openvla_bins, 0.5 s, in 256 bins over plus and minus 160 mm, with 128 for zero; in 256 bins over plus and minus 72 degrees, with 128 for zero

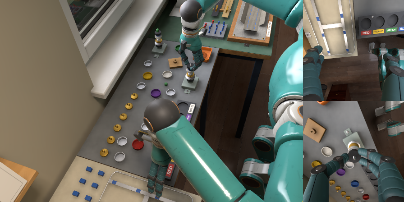R 154 -147 1037, 10 63 77, 69 51 -52, 18, tips 0 -18 145, 12 17 146, -12 18 146. L 45 179 705, 11 63 77, 50 -70 51, 126, tips 0 75 145, 12 -74 147, -12 -74 147. Base. Camera 834, -11 -63 -77

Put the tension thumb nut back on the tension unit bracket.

129 128 128 139 191 205 8 128 128 128 128 128 128 128 128 128 128 128 128 128 128 128 255 128 128 128 128 128 128 128 128 128 128 128 128
